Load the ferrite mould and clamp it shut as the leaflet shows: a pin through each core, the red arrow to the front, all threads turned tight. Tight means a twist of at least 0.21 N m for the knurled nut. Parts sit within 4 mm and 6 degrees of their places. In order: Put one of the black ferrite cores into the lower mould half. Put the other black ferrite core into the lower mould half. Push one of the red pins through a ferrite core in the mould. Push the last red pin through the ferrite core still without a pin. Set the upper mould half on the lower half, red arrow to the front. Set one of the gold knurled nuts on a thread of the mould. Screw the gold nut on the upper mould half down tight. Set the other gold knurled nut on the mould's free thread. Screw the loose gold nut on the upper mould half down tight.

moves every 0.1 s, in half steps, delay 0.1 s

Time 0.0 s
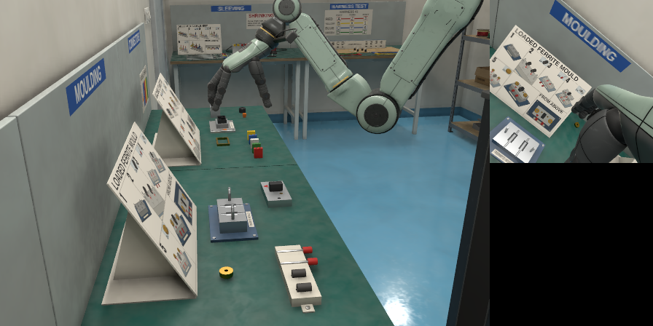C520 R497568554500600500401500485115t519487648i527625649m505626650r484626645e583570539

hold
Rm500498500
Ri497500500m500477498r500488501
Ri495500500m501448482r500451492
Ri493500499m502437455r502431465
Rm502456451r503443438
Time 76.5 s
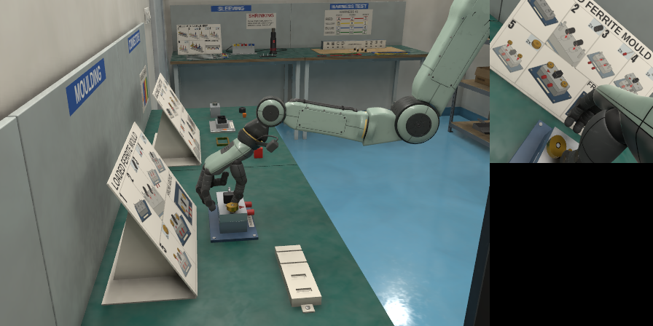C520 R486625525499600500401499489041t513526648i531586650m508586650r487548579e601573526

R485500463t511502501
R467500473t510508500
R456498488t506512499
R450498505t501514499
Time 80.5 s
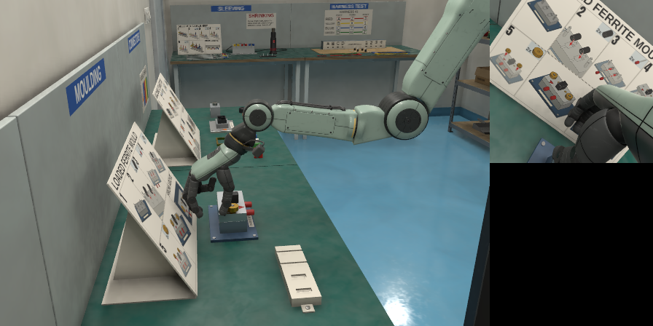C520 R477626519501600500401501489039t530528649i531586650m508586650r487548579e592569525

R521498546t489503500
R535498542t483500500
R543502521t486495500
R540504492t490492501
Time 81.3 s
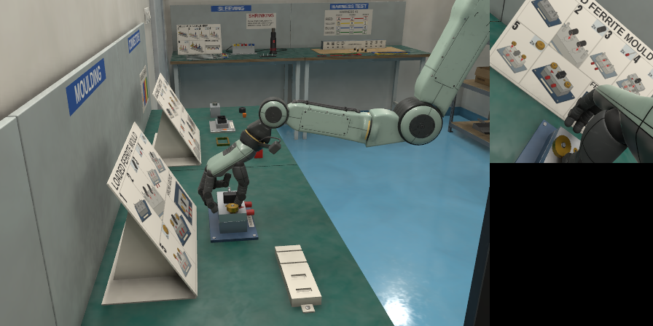C520 R487626523500600501401500489043t508524648i531586650m508586650r487548579e602573526

R468500469t513507500
R455498482t515514500
R444496499t516522499
R448498520t509529498
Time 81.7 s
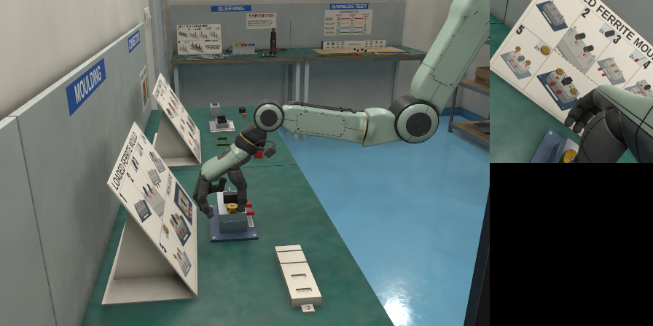C520 R483626517501600500401501489060t518506649i531586650m508586650r487548579e597571524

R469500540t499517498
R500498542t495501500
R528498535t494495501
R542498523t495494501
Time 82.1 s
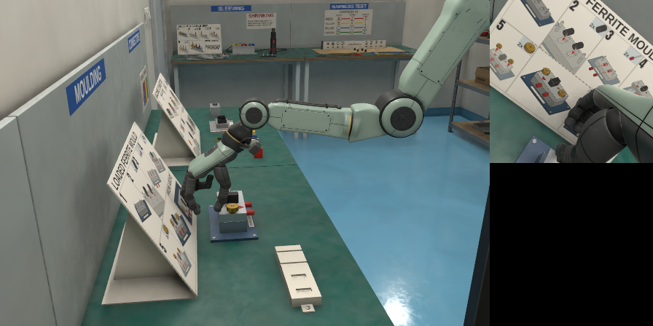C520 R476626524501600500401501489033t524533647i531586650m508586650r487548579e592569527

R541500506t498496501
R534502490t500495501
R529504475t502493501
R517502461
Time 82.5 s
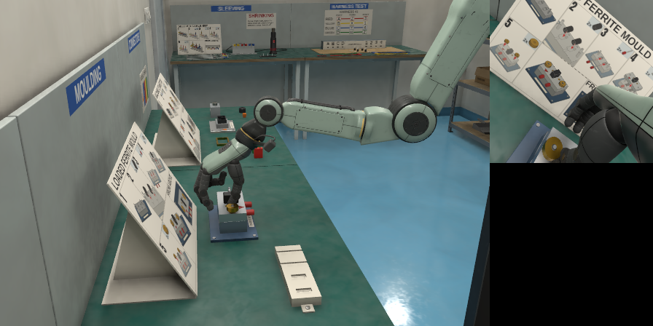C520 R485626526500600500401500489036t516530648i531586650m508586650r487548579e600572527

R506502452t509493501
R491502453
R474500458
R458498472t521508502
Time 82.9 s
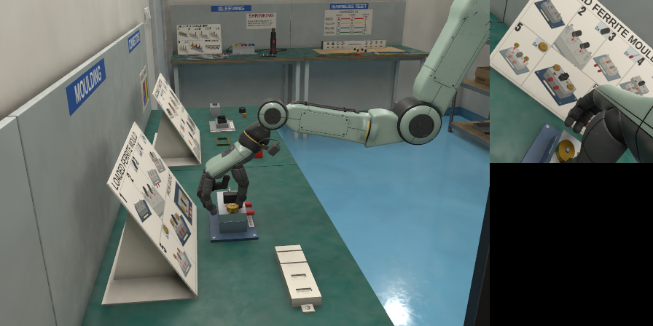C520 R486626521500600501401500488050t504517647i531586650m508586650r487548579e601573525

R445496495t522519501
R447498517t512525499
R470500538t503516498
R502498543t496503500
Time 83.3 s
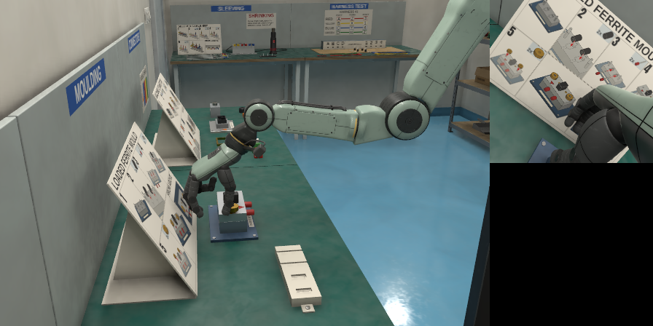C520 R477626518501600500401501489041t530526649i531586650m508586650r487548579e592569525

R527496544t490500501
R538498537t484496502
R542504511t489494501
R539506489t489490501
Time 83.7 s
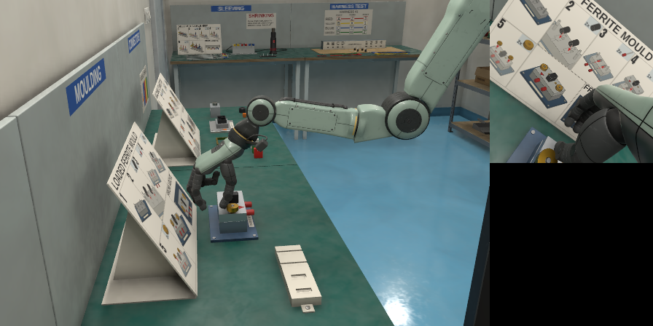C520 R480625527500600500401500489031t527536648i531586650m508586650r487548579e596570527

R535506470t492488501
R520502459t497488501
R504500455t503492501
R484500460t508498501
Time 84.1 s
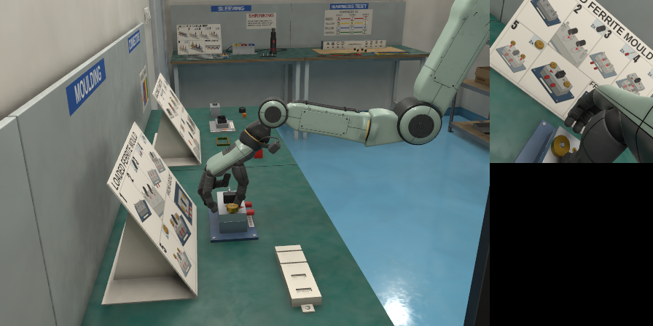C520 R487626523500600500401500489043t509523648i531586650m508586650r487548579e602573526

R468500469t510504500
R454498486t511511500
R444496504t510519500
R447496517t509529500
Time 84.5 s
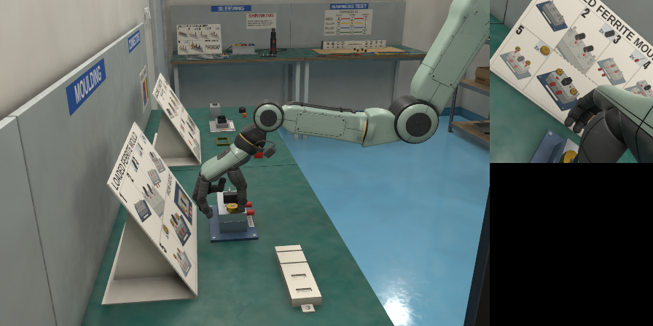C520 R483626518501600501401501489064t514503648i531586650m508586650r487548579e597571524

R461496533t500536498
R490498543t496527497
R525500541t495504499
R543498526t495494501
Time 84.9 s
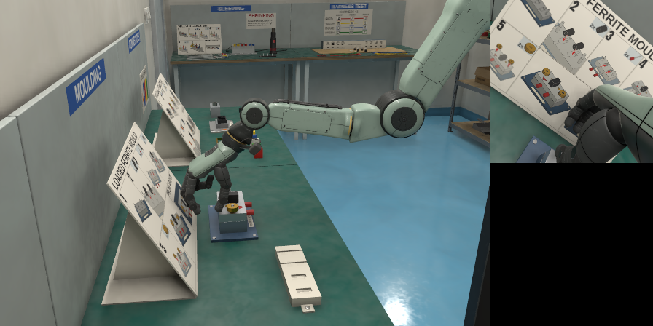C520 R476626523501600500401501489032t525535647i531586650m508586650r487548579e592569526

R543498503t495491502
R534500486t498493501
R525504473t501492501
R522502471500494500500t504492501
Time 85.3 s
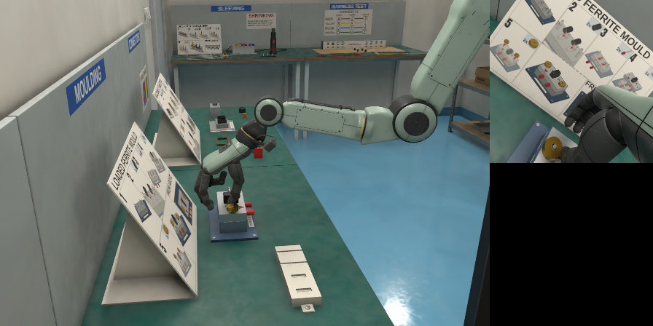C520 R485626526500600500401500489035t515531648i531586650m508586650r487548579e600572527

R522502478498482499500t509493502
R523500486498466499500t512494502
R516500493500452500500t508499501
R509502501500444500500t501502500
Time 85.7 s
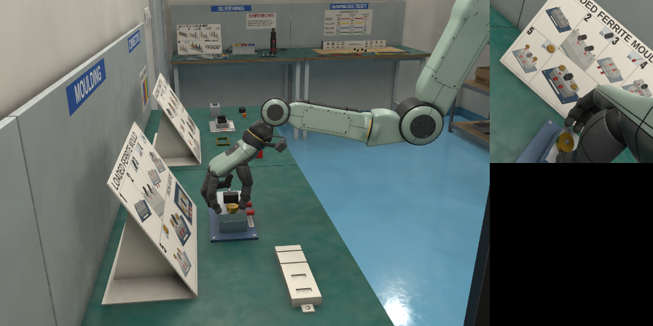C520 R490626522500600500403500475044t520523649i531586650m508586650r487548579e603573527

R502500504499440497500t498504499
R501500503499440497500t496504499
R499500502498440499500
R500500500498440499500
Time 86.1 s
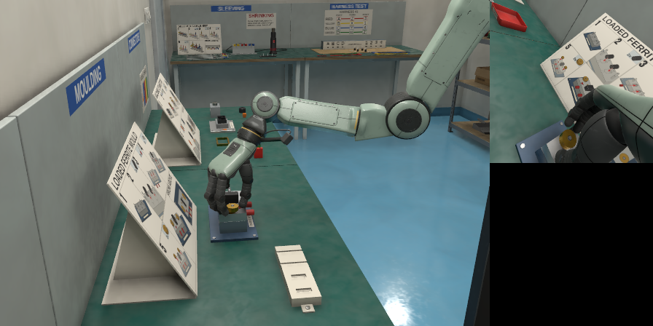C520 R491626522500600501424500435041t521526649i531586650m508586650r487548579e596570531

R500500500500440500500m501500500
R497500501500440500500
R497500501498442499500
R500500500499452497500t500499500
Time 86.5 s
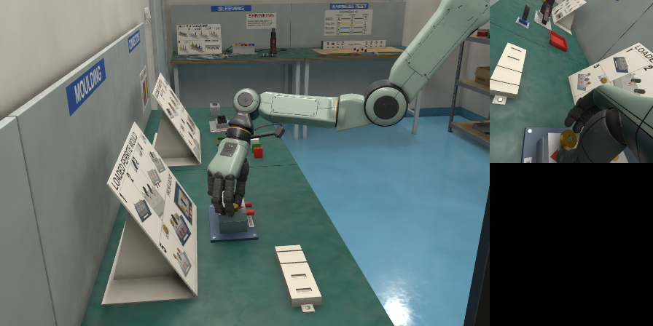C520 R491626522499600501460500408039t520527648i531586650m508586650r487548579e583563535

R500500500501468498500
R500500500500482500500
hold
hold
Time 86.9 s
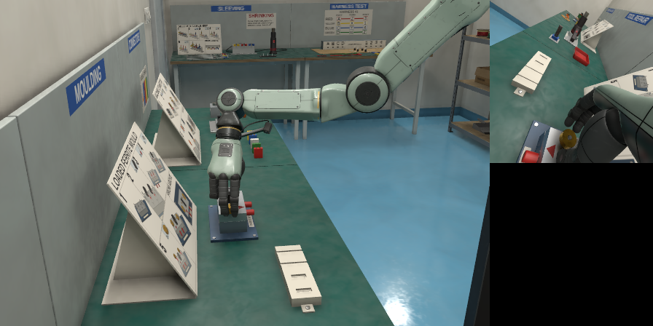C520 R491626522499600500486500401040t520527648i531586650m509586650r487548579e574556537

hold
Rt499500501i500498500m500498500
Rt500504501i500495500m500494500
Rt500508500i500492500m500491500
Rt500510500i500490500m500494500
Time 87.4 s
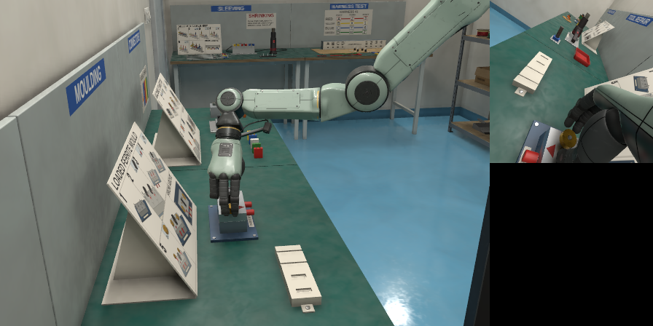C520 R491626522500600500487500401036t520528649i531583650m509583650r487548579e574556537

Rt500506500i500495500m500494500
Rt500501500i500499500m500495500
Rt500511497i499494498m499495498r500500499
Rt502522492i498489496m499491495r500500497
Rt502524492i498488496m499490495r500500496
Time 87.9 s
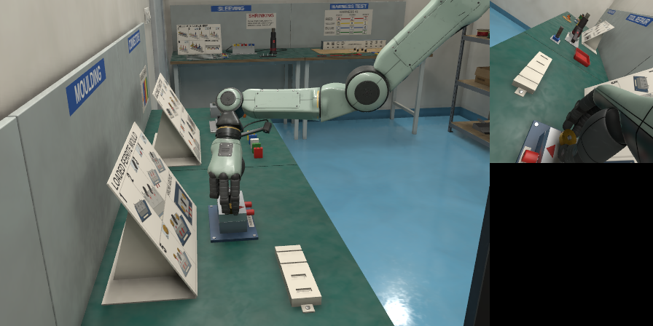C520 R491626522500600500487500401023t520534649i531576650m508576651r487548579e573556537

R500500500500506500500t502520493i499490497m500491496r500500496
R498500499500512500500t502522493i499489497m500490496r500500497
R498500499500520500500t503525491i498487496m499488495r500500497
R500500500500526500500t504529490i497486496m499487495r500501497
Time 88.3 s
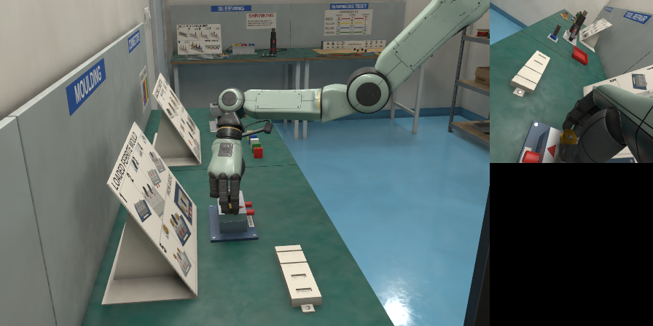C520 R491626523500600500482500402020t519536648i531575650m509576650r487548574e575557537

R498500499500530500500r500501497
R498500499500534500500t507529490m499487494r500501497
R498500499499538502500t508528490i498488495r500501497
R497500501499538502500t509526491i498489496
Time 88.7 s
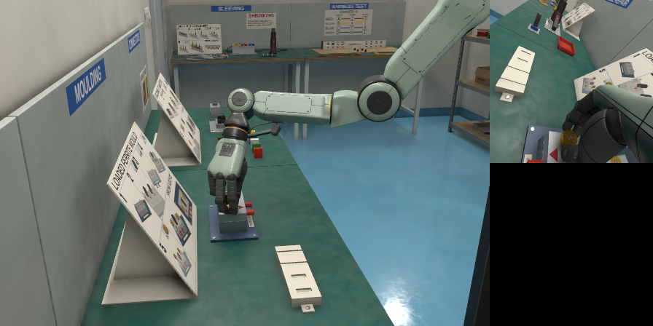C520 R491626522500600500461500408020t515536648i531574650m508576650r487549570e582562535

R497500501500538500500t510525492i498490497m500489496r500501498
R498500499502538501500t512524492r499502499
R498500499502536501500t512525492i497488496
R499500497500532500500t512524492
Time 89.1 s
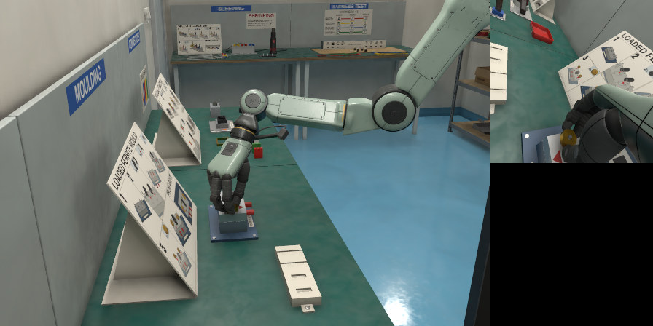C520 R491626523500600500437500422019t514537648i532575650m508575649r486551568e591568533

R498500499500530500500t513523493i497489496
R498500499502530501500
R498500499502528501500
R497500501500524500500
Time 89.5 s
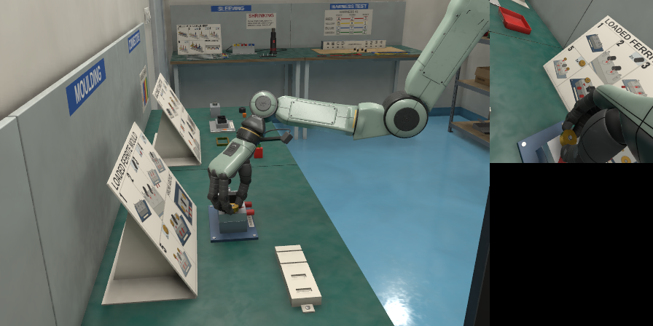C520 R491626522500600500421500439020t516536648i531574649m508575650r486552568e597571531

R497500501500522500500
R497500501500520500500t512524492i497491497
R497500501502520501500
R497500501502520501500
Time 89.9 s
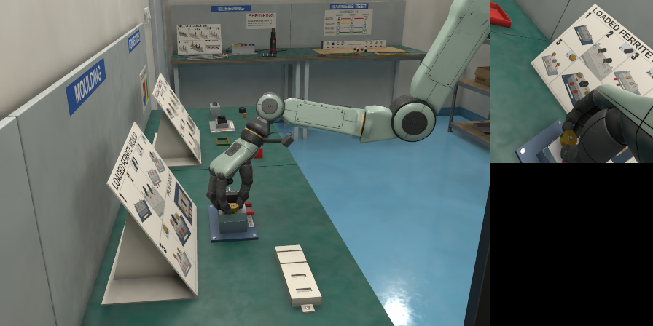C520 R491626522500600500412500452020t516536648i531574649m508575650r486552568e600572529

R497500501500518500500t513525492i497490497
R497500501500516500500
hold
Rt514525491i498489496m499489495
